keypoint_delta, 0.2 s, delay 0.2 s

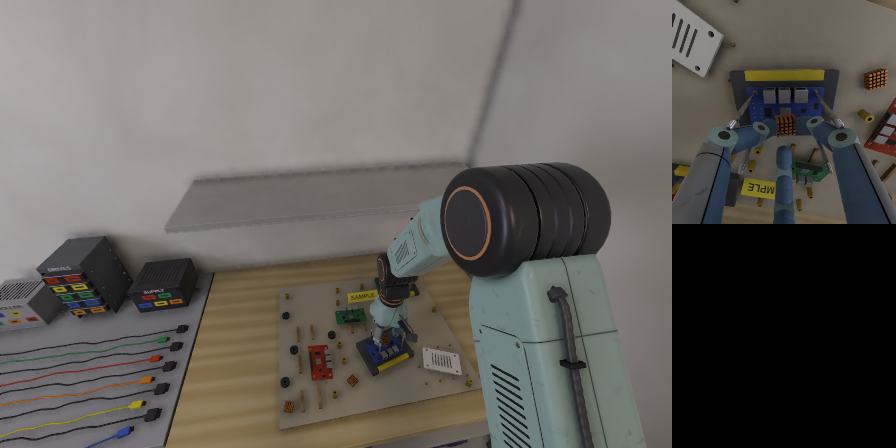R 134 659 427, 0 100 1, -99 0 11, 26, tips 0 -16 146, 17 12 150, -22 13 146. Base. Camera 734, 0 56 83, 100 0 0

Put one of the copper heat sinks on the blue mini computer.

R500523500486500502515500498t500504499i496495498m500500500 B500500500
